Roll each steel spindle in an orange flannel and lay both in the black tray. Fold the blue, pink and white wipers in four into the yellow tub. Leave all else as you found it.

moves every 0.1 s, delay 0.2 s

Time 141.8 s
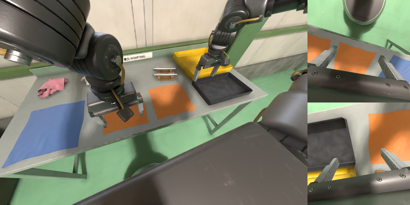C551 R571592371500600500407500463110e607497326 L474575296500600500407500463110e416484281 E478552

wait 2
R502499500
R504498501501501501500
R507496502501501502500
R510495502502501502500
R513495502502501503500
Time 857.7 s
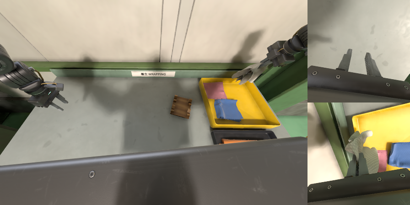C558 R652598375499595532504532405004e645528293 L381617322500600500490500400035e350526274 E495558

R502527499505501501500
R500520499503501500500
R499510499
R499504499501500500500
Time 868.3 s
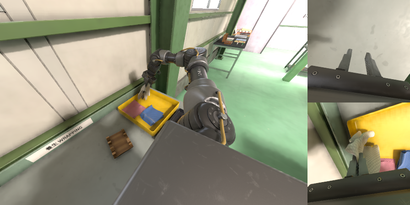C542 R482620439465591524570542443004e551544382 L360621189500600499574500432035e379531136 E442542

R510510495501501503500
R511509495
R511509495501501502500
R511509496501501503500
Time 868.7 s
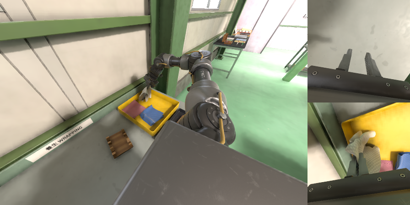C542 R485624436463589526568545442004e557547380 L360621189500600499574500432035e379531136 E442542

R513509496
R513509496501501502500
R512509496501501502500
R512509496501500502500
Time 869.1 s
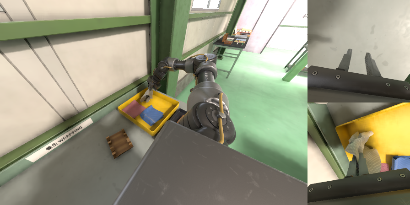C542 R491628435460588527566548442004e564550378 L360621189500600499574500432035e379531136 E442542

R512509496501500502500
R513509496501500502500
R513509496
R513510496501500501500
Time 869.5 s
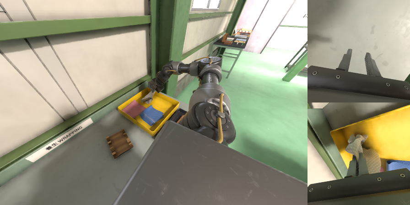C542 R496632433458586529564551443004e570552376 L360621189500600499574500432035e379531136 E442542

R511509496
R508505497501500501500
R503501499
hold
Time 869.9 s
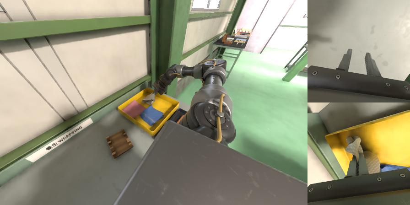C542 R501635431457585530564552443004e575554373 L360621189500600499574500432035e379531136 E442542

hold
hold
R504504498
R508508496501500501500
R510509495
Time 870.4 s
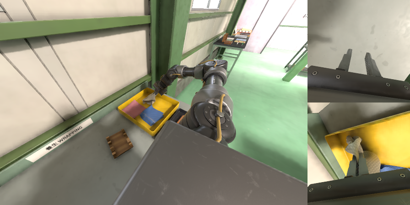C542 R501636431456585530564553444004e576555373 L360621189500600499574500432035e379531136 E442542

R510509495501499502500
R509510496
R509510495501499501500
R509509495502499501500
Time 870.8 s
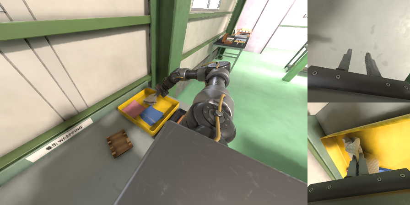C542 R505640429455584531563555445004e579556371 L360621189500600499574500432035e379531136 E442542

R510510494502499501500
R510510493502499502500
R509509493502499502500
R509508493502499501500
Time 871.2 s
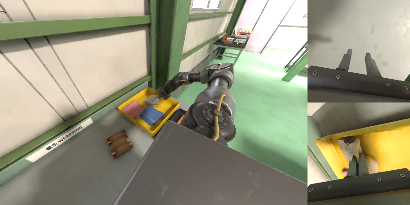C542 R509644427453582532563557447004e583557369 L360621189500600499574500432035e379531136 E442542

R507507494501499500500
R507506495501499500500e502498500
R506506495e502496499
R504504497500499500500
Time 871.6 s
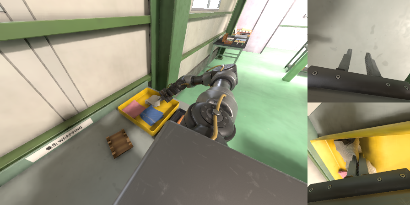C542 R512647425452581533563559449004e586558366 L360621189500600499574500432035e379531136 E442542

R501501499
hold
hold
hold
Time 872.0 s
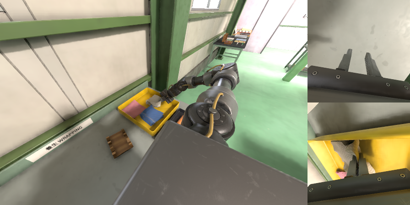C542 R514648424451581533564559450004e586556366 L360621189500600499574500432035e379531136 E442542

R500500500500500500510
hold
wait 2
R502497499500500500505
R504493497
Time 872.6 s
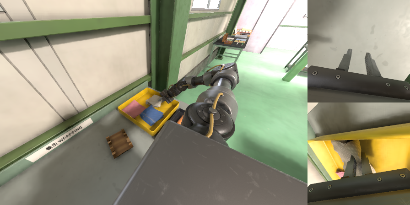C542 R514648424451581533564559450014e586556366 L360621189500600499574500432035e379531136 E442542

R506490496500500500505
R506489495
R507488495
R507487495
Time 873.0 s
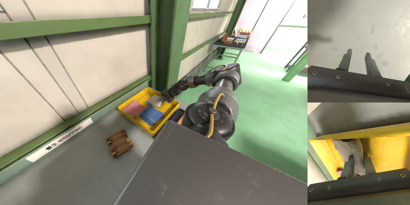C542 R515646423452581533564559450024e589556364 L360621189500600499574500432035e379531136 E442542

R509486495
R509486494
R504484495498500497503
R493479497494500491500
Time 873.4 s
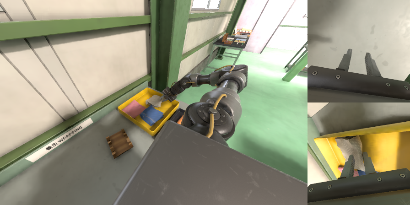C542 R518641421452581533564559450024e593556360 L360621189500600499574500432035e379531136 E442542

R485475499491500486500
R483474500490499485500
R484474499490499485500
R485473499490500485500
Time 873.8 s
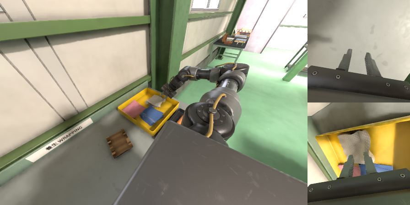C542 R517632419461588527570548446027e590554363 L360621189500600499574500432035e379531136 E442542

R485477498491500486500
R484485497493500489500
R484492496495500492500e467489515 Le500500501
R485494496495500493500e470483511
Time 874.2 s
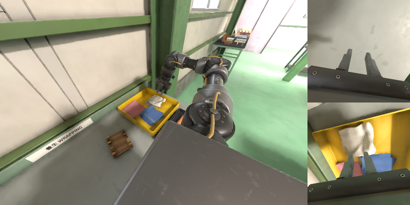C542 R511622419479597514577525442027e574552374 L360621189500600499574500432035e379531136 E442542

R484491497495500492500e464474511
R480489496493500489500e451466512
R479487496493500489500e449467509
R487492497496500493500e468479504
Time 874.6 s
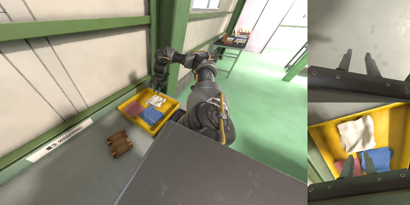C542 R504619417490599506580512441027e560545379 L360622189500600499574500432035e379531136 E442542

R497498499e489493501
Re500500500
hold
hold
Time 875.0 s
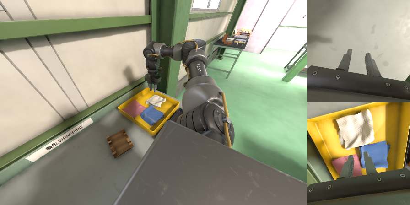C542 R499615416501600500580500440027e547536382 L360622189500600499574499432035e380531136 E442542

R497500500500496500500
R496501500500491500500
R496502500500487500500
R496503501500484500500
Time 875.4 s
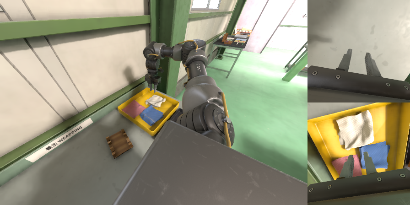C542 R499615416500600500581500442027e547536382 L360621189500600499574500432035e379531136 E442542

R495504501500482500500
R495503501500482500500
R494503500500482500500
R494502500500482500500
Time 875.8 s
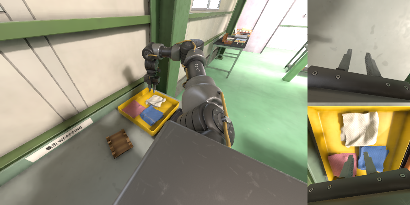C542 R496617416500600500592500461027e544536382 L360621189500600499574500432035e379531136 E442542

R495503501500482500500
R495503501500482500500
R495503501500482500500
R494503500500482500500
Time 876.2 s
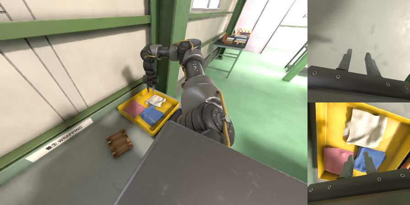C542 R494618417500600500599500487027e542536382 L360621189500600499574500432035e379531136 E442542

R494503500500483500500
R494503501500482500500e493496500
R495503501500482500500e493496500
R495502501500482500500e494497500
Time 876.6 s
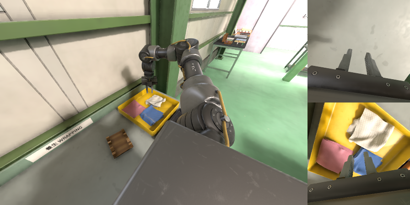C542 R492619417500600500599500513027e539535383 L360621189500600499574500432035e379531136 E442542

R495503501500482500500e494498500
R494503501500482500500
R495503501500482500500
R495503500499483499500
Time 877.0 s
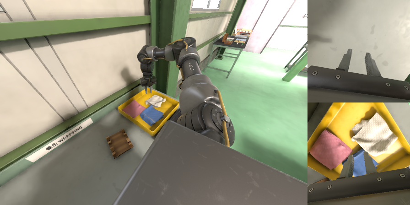C542 R490621417501600500592500538027e536534383 L360621189500600499574500432035e379531136 E442542

R497505500498483497500
R498506500498483495503
R499507501498483494500
R499507501498484493500
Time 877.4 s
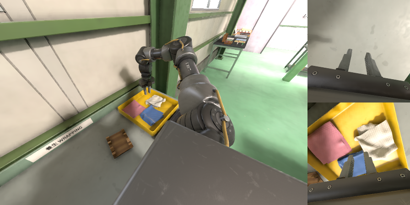C542 R488622418503600499579499561027e532534383 L360621189500600499574500432035e379531136 E442542

R499507500498484493500
R499506500498484493500
R500506501498484493500
R500507501497484493503
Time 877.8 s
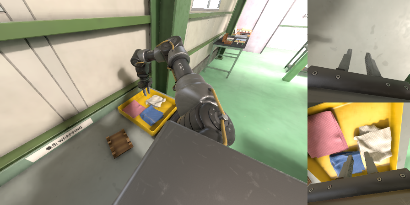C542 R487625418513599498562494578030e522534382 L360621189500600499574500432035e379531136 E442542

R499507501497484493500
R499507501498484493500
R500507501498484493500e481508497
R500506501498483493503
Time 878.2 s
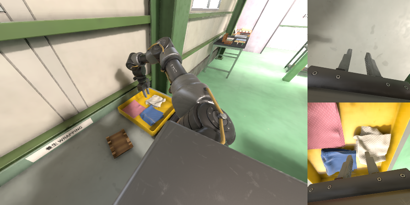C542 R487628418523597498541492591033e512535381 L360621189500600499574500432035e379531136 E442542

R499506501498483493500
R499506502498484493500
R499507502498484493500
R499507502498484493503
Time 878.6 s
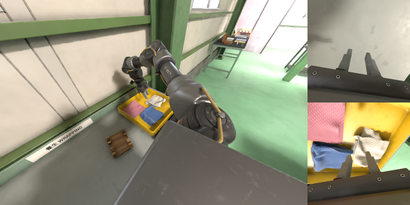C542 R487631419533594502517492598036e504538380 L360621189500600499574500432035e379531136 E442542

R499507502498484493500
R499506502497484493500
R499505502498485493500
R499505501498487494500
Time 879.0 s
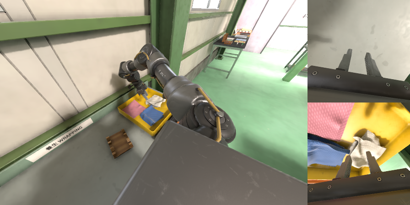C542 R486634420541591507493495600039e496541378 L360621189500600499574500432035e379531136 E442542

R499504501499489496500
R500503501499492497500
hold
hold
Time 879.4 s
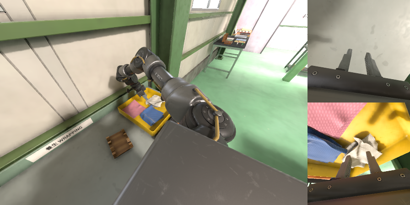C542 R486636420547587514474499596039e492543376 L360621189500600499574500432035e379531136 E442542

hold
R501500500501496499500
R503501500501492498500
R505502500502489498500
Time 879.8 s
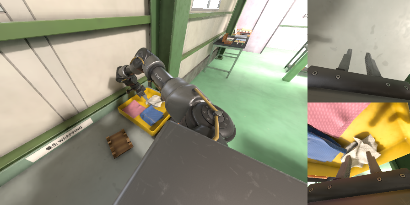C542 R486636420548587515470500595039e491544376 L360621189500600499574500432035e379531136 E442542

R506503500502487498500
R507503500502485498500
R507502501502484497500
R507502500503484497500
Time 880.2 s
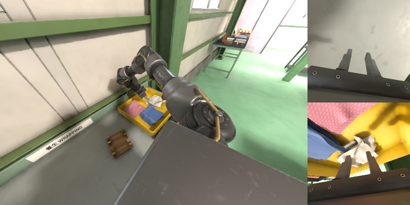C542 R488637420547585524456499590039e495542377 L360621189500600499574500432035e379531136 E442542

R506502500503485497500
R506503500502485497500e518503506
R506503500502485497500e522506507
R507503500502484498500e521506507
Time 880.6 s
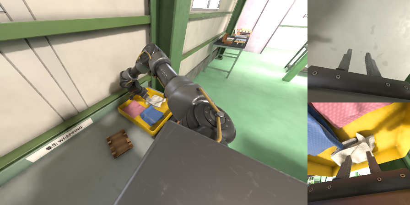C542 R490638420544582537437498578039e500540379 L360621189500600499574500432035e379531136 E442542

R506503500502485498500e518504505
R505502500502486498500e515503504
R504502499502487497500e512503503
R503501499502490498500e510501502
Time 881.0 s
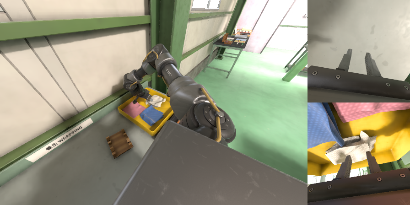C542 R493639420537579549421499562039e508542381 L360621189500600499574500432035e379531136 E442542

R503502500501493499500
hold
R501500500500499500500
hold
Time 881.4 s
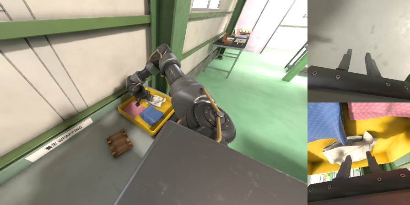C542 R494640420531577556413500549039e513542382 L360621189500600499574500432035e379530136 E442542

hold
R499500500500501500503
R498500500500503500500
R496499501500505500500
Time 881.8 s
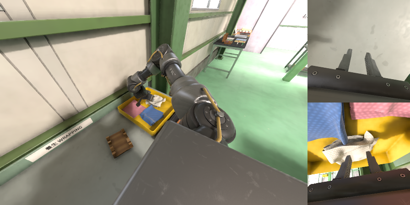C542 R494640420531577556412500548039e514542383 L360621189500600499574500432035e379530136 E442542

R496499501499506501500
R495499501499506501500
R495499500499506501500
R495499500499507501500
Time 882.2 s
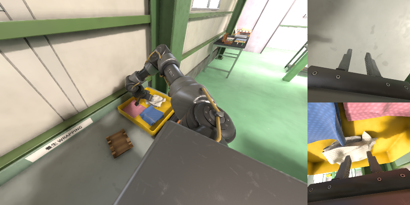C542 R493639421534577554415500553042e511542382 L360621189500600499574500432035e379530136 E442542

R495500501499507501500
R495500501499507501500
R495499501499506501500
R495499501499506501500
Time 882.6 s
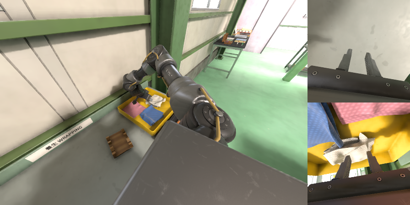C542 R491639421537578550421499561042e507543381 L360621189500600499574500432035e379530136 E442542

R495499500499506500500
R495499500499507500500
R495499501499507501500
R495499501500506501500
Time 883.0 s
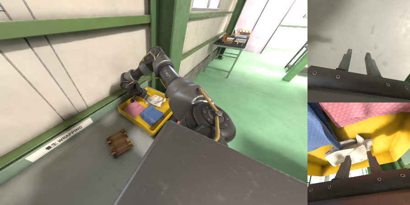C542 R489639421541579545427500568042e503544380 L360621189500600499574500432035e379530136 E442542

R495499501500506501503
R495499501499506501500
R495499500499507501500
R495500500499507501500
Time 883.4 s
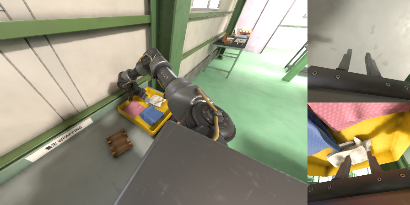C542 R487639422544580540433499575044e500545379 L360621189500600499574500432035e379530136 E442542

R495500501499506501500
R497501501499505500500
R500503501500503500500
R502505501500502500500
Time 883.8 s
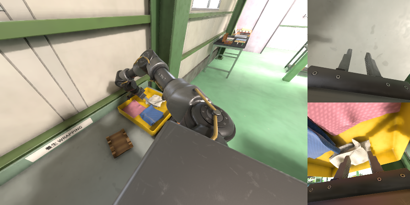C542 R485639422547582534441500581045e496547378 L360621189500600499574500432035e379530136 E442542

R503505501500502501500
R503505501500502501500
R503506501500502501500
R502506501499502500500
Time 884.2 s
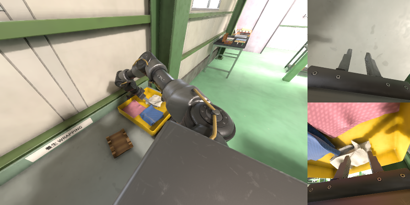C542 R485640422548582532444500583045e495549378 L360621189500600499574500432035e379530136 E442542

R501505501499502500500
R502505501500502500500
R503505501
R503505501500501501500
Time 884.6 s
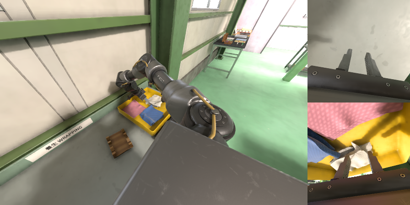C542 R486643423548582530447500585045e494551377 L360621189500600499574500432035e379530136 E442542

R503505502
R503505502
R503505501
R503505501
